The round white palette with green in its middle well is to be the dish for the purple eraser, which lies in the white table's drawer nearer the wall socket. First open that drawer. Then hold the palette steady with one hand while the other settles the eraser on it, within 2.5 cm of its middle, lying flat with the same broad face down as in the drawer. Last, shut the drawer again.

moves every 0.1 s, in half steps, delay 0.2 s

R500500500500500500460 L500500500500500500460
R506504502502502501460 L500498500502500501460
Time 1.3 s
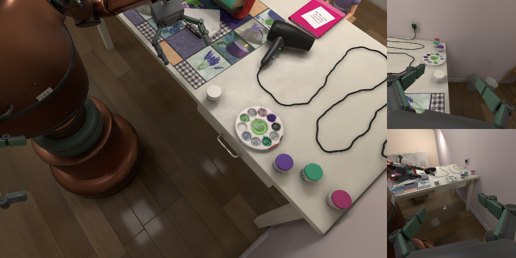C566 R404636288588537529538481409138e294682276 L495653386545537419411508454138e392672456

R516508505505504503460 L501494498503500502460
R535518513510508506500 L503486495506500506460
R556530520516512508500 L505476492508498510460
R582544529523518512500 L508466488512498515460
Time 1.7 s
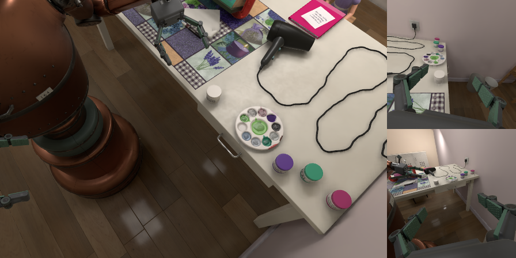C566 R406637289588537529536484408138e296682276 L495652386545539420411507454116e393671457

R601554536528524516500e585530531 L510458488515498517460
R613560542533528519460e601534543 L512456484517498518460
R619564543535528520460e607532555 L515460481518498516461
R621566544535528520460e608528562 L519470474518498516500
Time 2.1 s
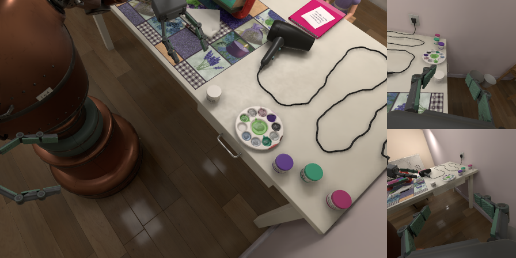C566 R421645294588540524526500403115e308686281 L497646384542549423411503454080e406663469

R621568544535528520460e605524570 L523480467517500514500
R623566546535530520460e603520573 L528492461516502512500
R623566546535530520460e601512579 L533502457513502509500
R623566546535530520460e597506581 L535506453513504506500
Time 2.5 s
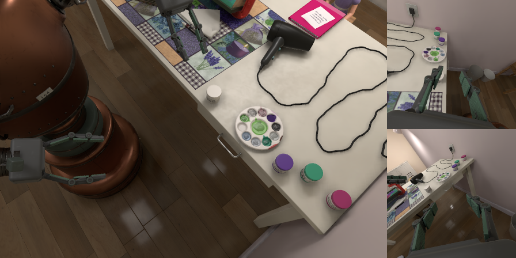C566 R441656301587546519509522403079e325691291 L500642379537560429411500454050e425652477

R621566544535528520460e595500585 L535510453513504506500
R623566546535528520461 L533512452513504506500
R623568546536528521500e589484557 L534512451515504507500
R623568546536530521500e583474515 L534512451515504507500
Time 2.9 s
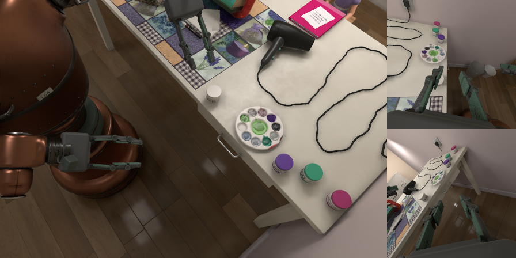C566 R461667308584552515491541409042e341692304 L506644371533567433410500456050e442645476

R621568544535530520500e581466481 L536510452513504506500
R621568544535530520500e584458461 L534510455513504506500
R622568543535530520500e589450457 L530510460511502505500
R622566543536530518500e595440459 L523506467509502504500
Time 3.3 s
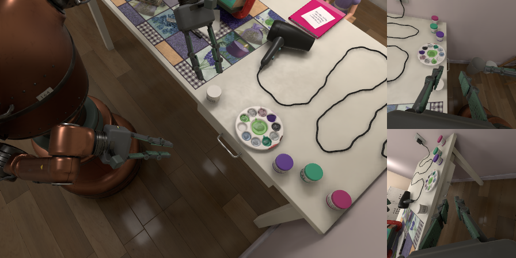C566 R482678315580559513471556422021e355687304 L512646363528573438409500458050e458638473

R621566542536530518500e599430464 L516504475
R613562539534528517500e599426471 L510502485
R602556534530524517500e593424477 L504502493502500501500
R580546527525520513500e578434486
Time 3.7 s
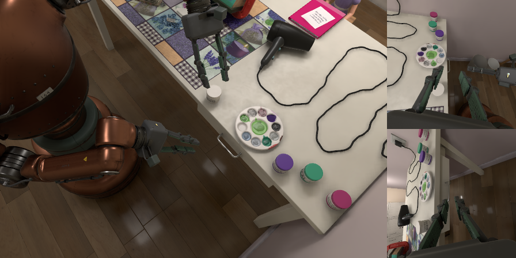C566 R504690323575565512451566443021e371676298 L515647359527576441409500459050e466633470

R557532518518514509500e556448493
R534518510511510505500e534468498
R517508504
hold
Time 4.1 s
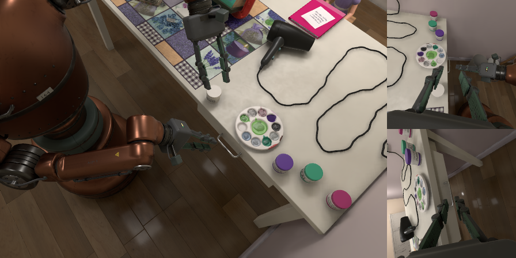C566 R513696326572568513444568453021e382667297 L515647358526577442409500459050e467633470

hold
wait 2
R500500500
R506504502e506494494
R512512503e513486491
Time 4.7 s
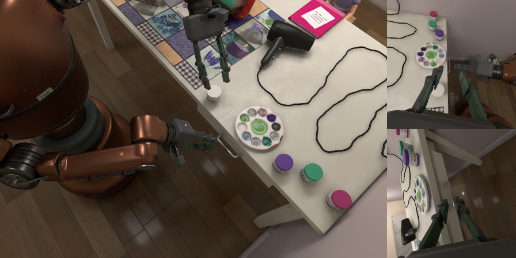C566 R514696326572568513443569454021e382666297 L515647358526577441409500459050e467633470

R524522503e524472489
R533534504e531462492
R543540504e542452498
R546542506e544450505
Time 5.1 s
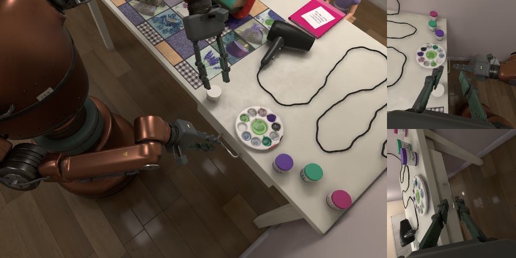C566 R517699327572568513443569454021e385662295 L515647358526577441409500459050e467633470

R542538505e543454511
R533530504e535460513
R522520502e527470510
R513512501e517478506
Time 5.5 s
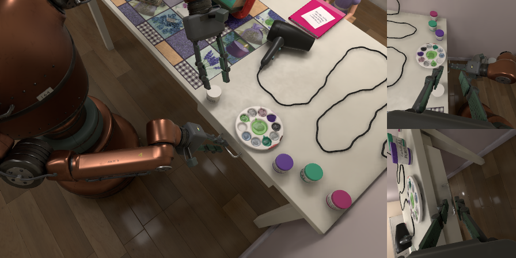C566 R525706328572568513443568454021e392655297 L515647358526577441409500459050e467633470

R507506500e511486502
R503504499e504494500
hold
R500500500500500500479
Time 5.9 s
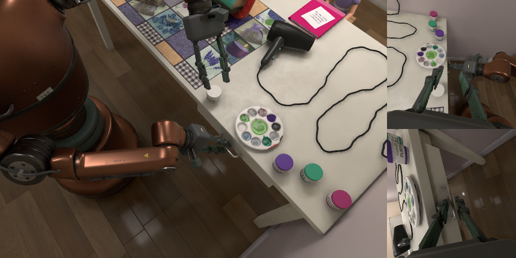C566 R526708328572568513443569454021e395652297 L515647358526577441409500459050e467633470

hold
hold
R498498499
hold
hold
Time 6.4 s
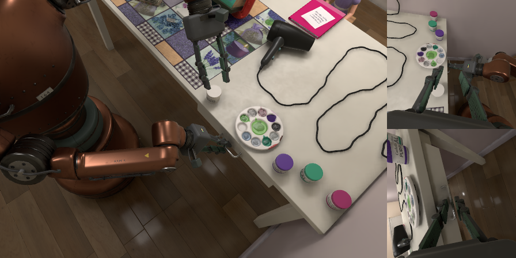C566 R527708328572568513443569454021e395651297 L515647358526577441409500459050e467633470

hold
hold
hold
hold
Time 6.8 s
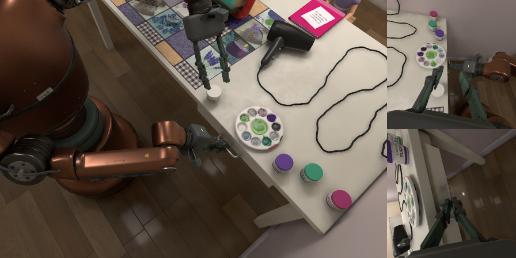C566 R526708328572568513443568454008e395652297 L515647358526577441409500459050e467633470

hold
R500498500502500501500
R498498499
R492498495
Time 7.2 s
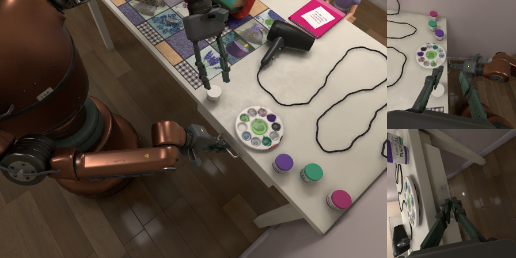C566 R526708328572568513443568454007e395652297 L515647358526577441409500459050e467633470

R483498486e487506472
R463498472e472514447
R444498454
R426498441
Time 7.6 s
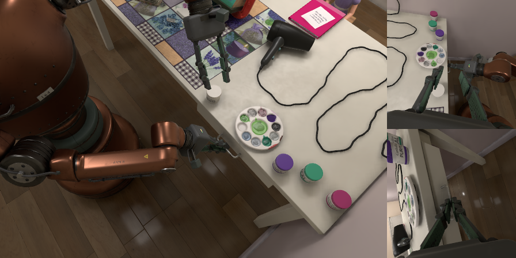C566 R524708326572568513444569454007e393653294 L515648359526577441409499459050e467633470

R416498432
R408498425
R405498422
R405498422
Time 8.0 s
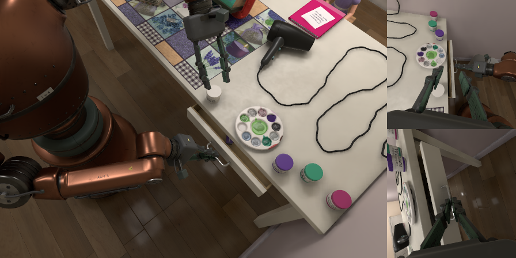C566 R513708317572568513444569454007e381659281 L515648358526577441409499459050e467633470

R407498423
R412498429
R422498436
R440498449
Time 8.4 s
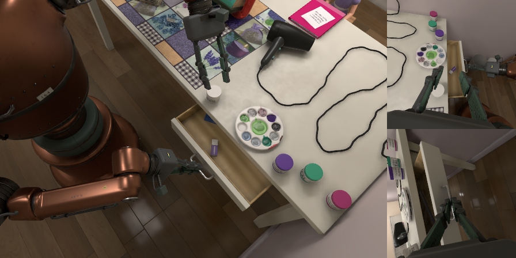C566 R498708305572568514444569454007e367664269 L515647358526577441409499459050e467633470

R456498465
R474498478
hold
hold
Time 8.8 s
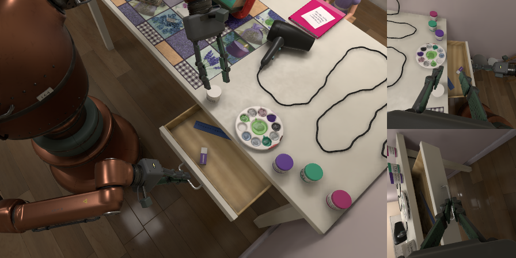C566 R490708299572568514444569454007e359665264 L515647358526577441409499459050e467633470

hold
L497506493501504498490
L495518485503508499500
L493538470504516500500
L490558456506522502500
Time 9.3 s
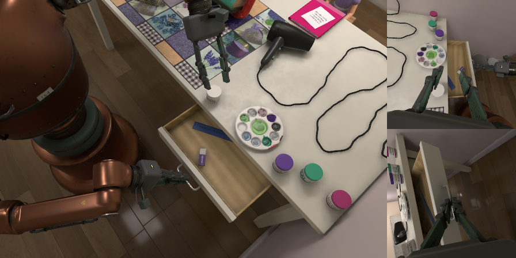C566 R490708299572568514444569454007e358666264 L515648358526577441409500459045e467633469

L489578443507530500500
L487594432509536501500
L484602425510540499500
L483606423512542500500
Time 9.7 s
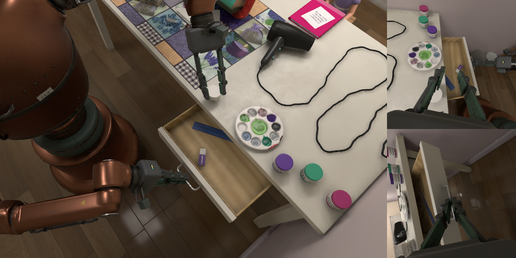C566 R490708299572568514444569454007e358666264 L514658351518579441404501472040e472634465

L483608423512542500500
L483606423511542502500e551534424
L484598428509538501500e544540424
L485584438509534501500e535542427
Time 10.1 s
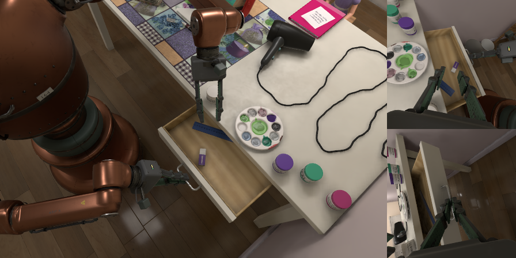C566 R490708299572568514444569454007e358665264 L512676338504583444400501495040e482637454

L489564455507526500500e526530445
L492542469504518500500
L495524482
hold
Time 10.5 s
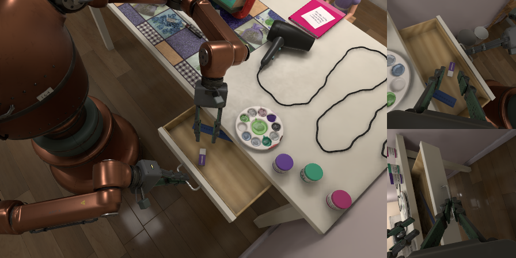C566 R490708299572568513444569454007e358665264 L510689329493586449401500513040e487643444

hold
hold
hold
hold
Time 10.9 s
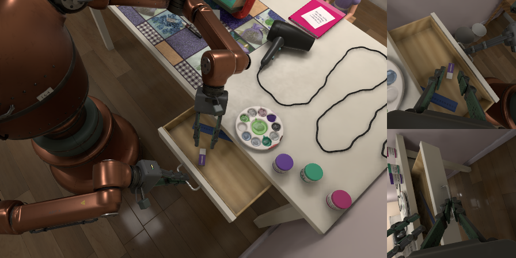C566 R490708299572568514444569454007e358665264 L509691327492586449401500516040e487643442

hold
L498496499
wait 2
L497506498
L496516495500498500500
L495534490500496500500
L494548487500494500500
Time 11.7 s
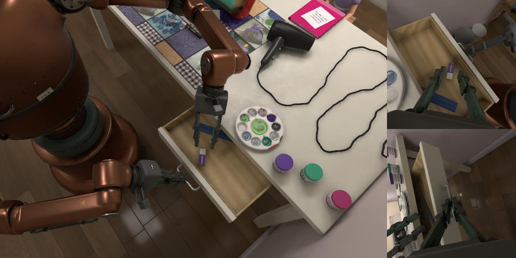C566 R490708299572568514444569454007e358665264 L509692327492586449401500516040e487644442

L494560484500494500500
L495564482501494498500
L496556483
L495546485
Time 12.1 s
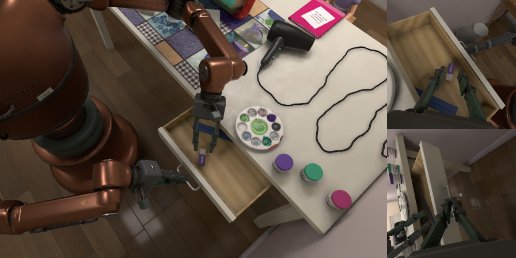C566 R490708299572568514444569454007e358665264 L508701324493586449401500513040e485648440

L497530491498498499500
L497520493
hold
hold
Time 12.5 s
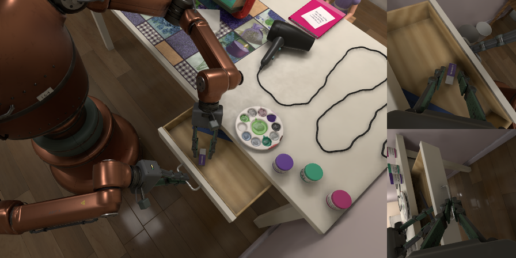C566 R490708299572568514444569454007e358665264 L508708322494586449401500511040e484652438

hold
L500500500500500500476
hold
hold
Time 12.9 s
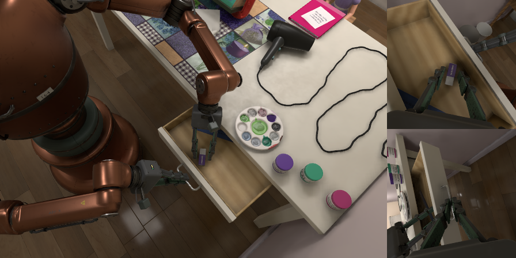C566 R490708299572568514444569454007e358665264 L508708322495586449401500511040e484652438

hold
L497498501
hold
hold
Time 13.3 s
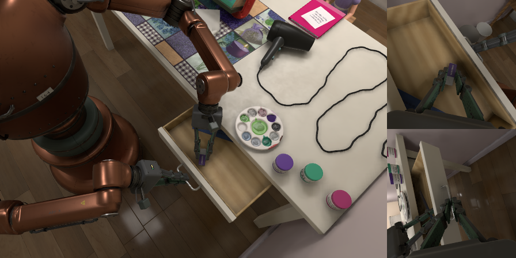C566 R490708299572568514444569454007e358665264 L508708322494586449401500511022e484652438

L500498500500500500492
hold
hold
hold
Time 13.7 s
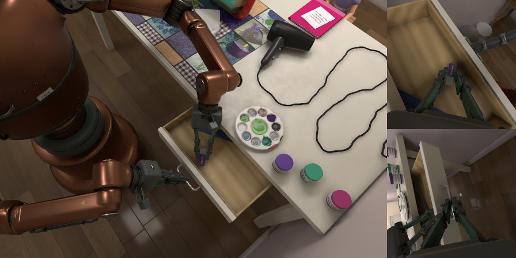C566 R490708299572568514444569454007e358665264 L508708322494586449401500511022e484652438

hold
hold
R498498499500500500500
hold
hold
hold
R498498499500500500514
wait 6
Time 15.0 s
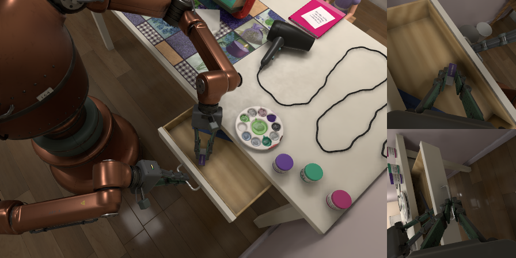C566 R490708298572568514444569454013e358665264 L508708322494586449401500511022e484652438

hold
R497498501 L497496501
R491492496 L498488503
R483484494500502500500 L500474507
R474468493 L501454513
